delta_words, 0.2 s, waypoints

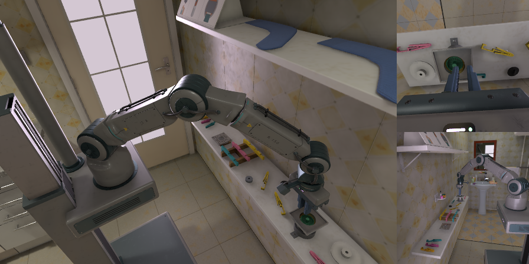R 269 668 463, 6 100 4, -40 -1 91, 16. Base. Camera 768, -6 59 81, 99 10 0

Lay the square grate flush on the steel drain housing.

R left 28 up 10 away 45 tipaway 0 B500500500
